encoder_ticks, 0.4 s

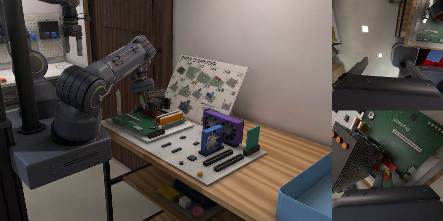R joints -24 87 34 44 -66 92 -163, 532 87 824, -1 -38 -93, -66 70 -28, 23. L joints -4 -8 -15 110 -23 75 -5, 315 348 1073, 0 0 -100, 0 -100 0, 110. Torso joints 511. Base. Camera -345 -1014 1315, 63 70 -34, 74 -67 0
1780,3043,2433,2554,1295,3095,196,23,1999,1955,1879,3297,1791,2907,1989,110,511,0,0,2048

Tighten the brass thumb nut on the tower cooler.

1780,3042,2433,2555,1295,3094,198,0,1999,1955,1880,3297,1791,2907,1989,110,511,0,0,2048
